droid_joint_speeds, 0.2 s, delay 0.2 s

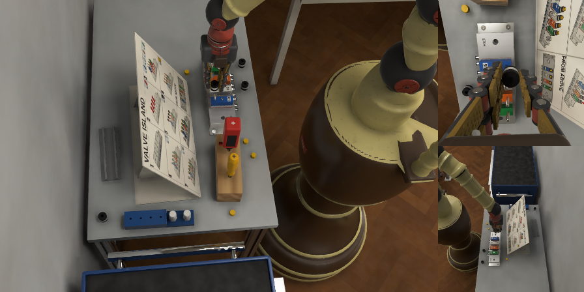R joints 19 5 36 105 2 33 -111, 473 -146 191, 1 1 -100, 100 1 1, 22. Torso joints 313. Base. Camera 616 617 1280, -11 -45 -89, -99 10 7

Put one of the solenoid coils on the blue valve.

[0.02, 0.09, 0.06, -0.03, 0.00, -0.13, -0.03, 0.88, 0.000, 0.000, 0.000, 0.00]
